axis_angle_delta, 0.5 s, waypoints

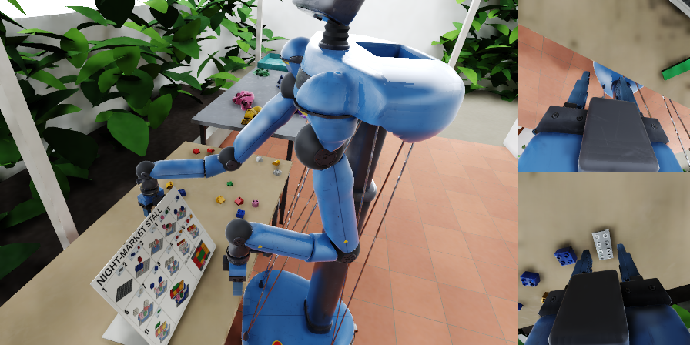R 624 -125 42, 0 0 -100, 56 83 0, 48. L 261 230 86, 0 0 -100, 0 -100 0, 50. Base. Camera 244 821 898, -4 -83 -55, -100 1 5

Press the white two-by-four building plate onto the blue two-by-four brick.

right position: 0.0 -0.1 -2.9; rotation: 0.00 -0.01 1.00 0.5
left position: 0.0 0.0 0.0
base: 0.0 0.0 0.0
